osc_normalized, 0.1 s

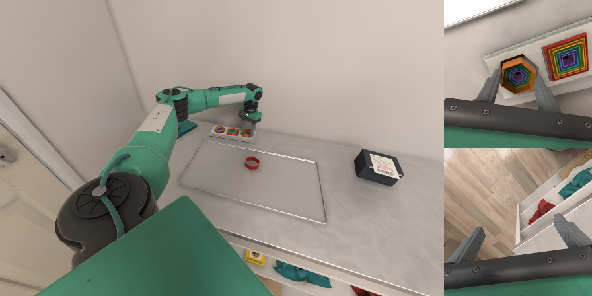R 430 -444 265, 0 0 -100, 0 100 0, 110. L 695 507 45, -1 0 -100, -5 100 0, 51. Base. Head 48 41. Camera 111 63 548, 51 56 -65, 74 -67 0

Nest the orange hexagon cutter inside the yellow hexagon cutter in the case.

[0.000, 0.000, 0.000, 0.000, 0.000, 0.000, -1.00, 0.001, -0.002, -0.011, 0.000, 0.000, 0.000, 0.12, 0.000, 0.000, 0.000, 0.000, 0.000]
